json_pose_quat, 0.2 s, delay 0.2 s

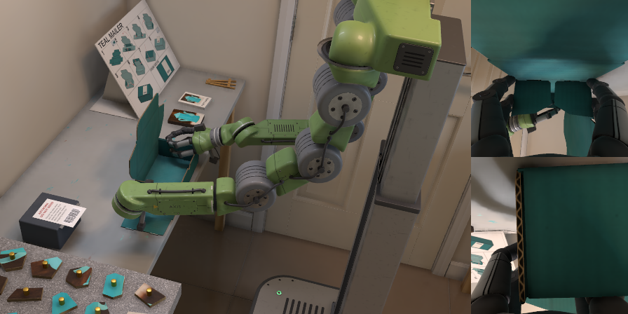R 560 -86 55, 92 5 -39, -5 100 2, 5, tips 18 -19 146, 18 2 144, -18 -3 137, -18 -15 146. L 521 122 26, 3 -79 -62, 100 4 0, 115, tips 17 68 147, 18 -63 148, -18 -66 148, -18 78 143. Base. Camera 63 1290 1135, 16 -78 -61, -96 -26 7
{"right": {"position": [0.560, -0.086, 0.055], "rotation": [0.551, -0.017, 0.834, 0.020], "gripper": 0.005, "thumb": [0.018, -0.019, 0.146], "index": [0.018, 0.002, 0.144], "middle": [-0.018, -0.003, 0.137], "ring": [-0.018, -0.015, 0.146]}, "left": {"position": [0.521, 0.122, 0.026], "rotation": [0.314, 0.623, 0.649, -0.305], "gripper": 0.115, "thumb": [0.017, 0.068, 0.147], "index": [0.018, -0.063, 0.148], "middle": [-0.018, -0.066, 0.148], "ring": [-0.018, 0.078, 0.143]}, "base": [0.000, 0.000, 0.000]}

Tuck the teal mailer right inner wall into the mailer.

{"right": {"position": [0.555, -0.089, 0.029], "rotation": [0.531, -0.019, 0.847, 0.022], "gripper": 0.000, "thumb": [0.018, -0.007, 0.142], "index": [0.018, -0.007, 0.139], "middle": [-0.018, -0.003, 0.140], "ring": [-0.018, 0.000, 0.140]}, "left": {"position": [0.526, 0.122, 0.023], "rotation": [0.316, 0.622, 0.648, -0.305], "gripper": 0.121, "thumb": [0.018, 0.074, 0.145], "index": [0.018, -0.063, 0.149], "middle": [-0.018, -0.063, 0.149], "ring": [-0.018, 0.076, 0.145]}}
